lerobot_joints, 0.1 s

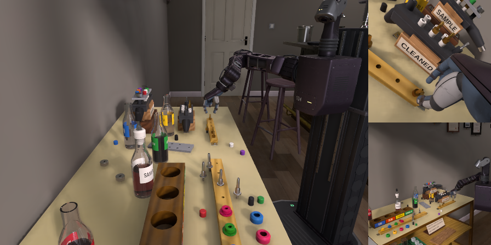R joints 109 76 -117 136 50 -75 85, 423 -268 861, 0 0 -100, 95 -31 0, 16, tips 12 20 105, 13 59 106, 6 37 62, -9 34 55, -18 33 49. Torso joints 550. Base. Camera 870 830 1245, -26 -90 -35, -96 28 -1
{"j1.pos": 108.9, "j2.pos": 75.8, "j3.pos": -116.6, "j4.pos": 135.6, "j5.pos": 49.7, "j6.pos": -74.9, "j7.pos": 85.0, "grip.pos": 19, "thumb_x.pos": 12.4, "thumb_y.pos": 19.8, "thumb_z.pos": 104.7, "index_x.pos": 12.7, "index_y.pos": 59.0, "index_z.pos": 105.6, "middle_x.pos": 5.6, "middle_y.pos": 36.8, "middle_z.pos": 62.2, "ring_x.pos": -8.7, "ring_y.pos": 33.8, "ring_z.pos": 55.4, "little_x.pos": -18.3, "little_y.pos": 33.2, "little_z.pos": 49.5, "t1.pos": 549.6, "forward.pos": 0.0, "left.pos": 0.0, "turn_left.pos": 0.0}

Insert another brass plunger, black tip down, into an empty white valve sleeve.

{"j1.pos": 109.5, "j2.pos": 75.1, "j3.pos": -120.1, "j4.pos": 135.1, "j5.pos": 47.5, "j6.pos": -73.1, "j7.pos": 86.7, "grip.pos": 19, "thumb_x.pos": 12.5, "thumb_y.pos": 19.6, "thumb_z.pos": 104.8, "index_x.pos": 12.6, "index_y.pos": 59.1, "index_z.pos": 105.5, "middle_x.pos": 5.6, "middle_y.pos": 36.9, "middle_z.pos": 62.2, "ring_x.pos": -8.8, "ring_y.pos": 33.7, "ring_z.pos": 55.4, "little_x.pos": -17.5, "little_y.pos": 33.3, "little_z.pos": 49.0, "t1.pos": 550.8, "forward.pos": 0.0, "left.pos": 0.0, "turn_left.pos": 0.0}
